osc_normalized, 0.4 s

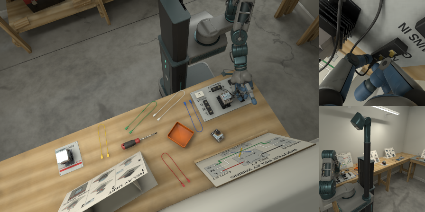R 57 -442 899, -10 -69 -72, 99 -14 0, 4, tips 0 -12 160, -24 0 98, 0 12 156, -126 0 136. Base. Camera -473 -755 1996, 8 38 -92, 93 -37 -7

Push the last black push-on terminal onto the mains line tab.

[-0.001, 0.005, 0.028, 0.000, 0.000, 0.000, 1.00, 0.000, -0.002, -0.018, 0.000, 0.000, 0.000, 0.000, 0.000, 0.000, 0.000, 0.000, 0.000, 0.000, 0.000, 0.000]
